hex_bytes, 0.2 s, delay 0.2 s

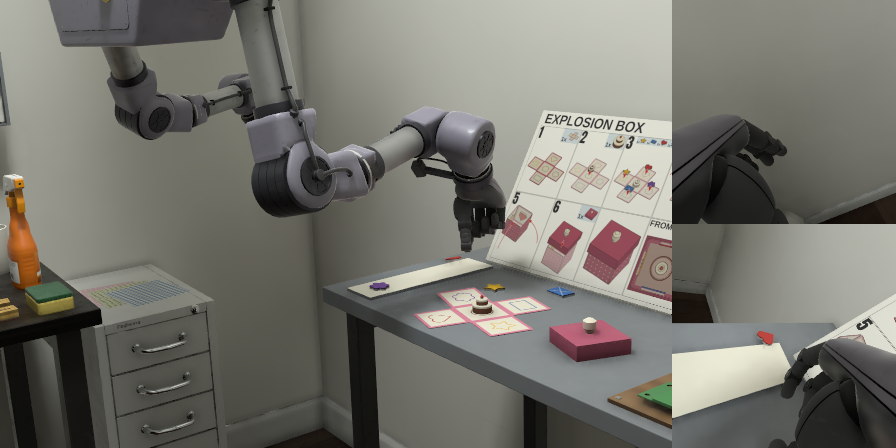R 206 417 1478, -3 100 -9, 33 10 94, 23, tips 16 20 108, 23 73 110, 5 43 74, -11 40 65, -27 38 59. L -147 372 2130, 0 100 0, -73 0 -68, 96, tips 15 12 123, 26 -105 124, 5 -106 125, -16 -106 122, -40 -102 103. Base. Camera 478, -1 24 97, 100 5 0

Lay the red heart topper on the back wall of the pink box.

8A4A2F8037A080074DC26800800800800800800800800800800800800800800800800800800800800800000800800800800800800800800800800800800800800800800800800
